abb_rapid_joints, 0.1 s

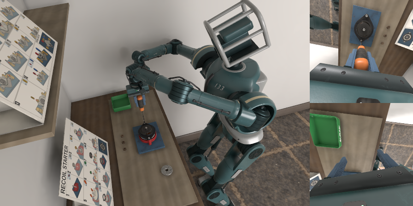R joints 53 74 -44 108 -97 102 -80, 402 -398 162, 1 -1 -100, -94 -33 0, 92. L joints 114 -20 -112 50 127 -85 152, 456 -150 233, -1 4 -100, 100 -2 -2, 29. Torso joints 402. Base. Camera 523 754 1030, -12 -74 -67, -97 24 -10
T_ROB_R: MoveAbsJ [52.6,74.4,-44.2,108.2,-96.6,101.6,-80.0], vmax, fine, tool0;
T_ROB_R: g_MoveTo 92.3;
T_ROB_L: MoveAbsJ [114.0,-20.4,-112.5,50.2,127.1,-85.1,152.3], vmax, fine, tool0;
T_ROB_L: g_MoveTo 28.9;
Set_torso [402.4];
Set_base [0.0,0.0,0.0];

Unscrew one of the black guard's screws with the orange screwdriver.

T_ROB_L: MoveAbsJ [114.2,-20.2,-112.2,50.4,127.0,-85.1,152.0], vmax, fine, tool0;
T_ROB_L: g_MoveTo 0.5;
